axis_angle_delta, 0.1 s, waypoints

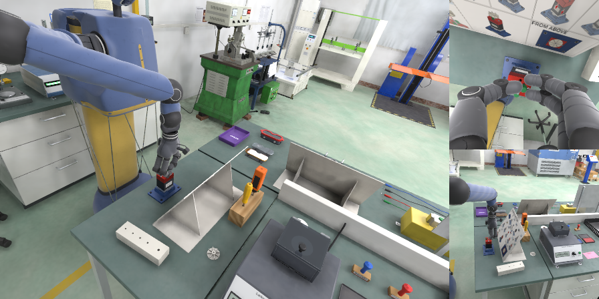R 662 -239 143, -2 -1 -100, 20 -98 1, 3, tips 0 -14 158, 15 9 159, -15 13 160. Base. Camera 1223 -786 826, -40 72 -57, 80 57 15

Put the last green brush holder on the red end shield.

position: 0.0 0.0 -0.5; rotation: 0.75 -0.59 -0.28 0.3; gripper: 0.0; thumb: 0.0 0.2 -0.1; index: 0.0 0.0 0.0; middle: 0.0 -0.3 -0.1
base: 0.0 0.0 0.0
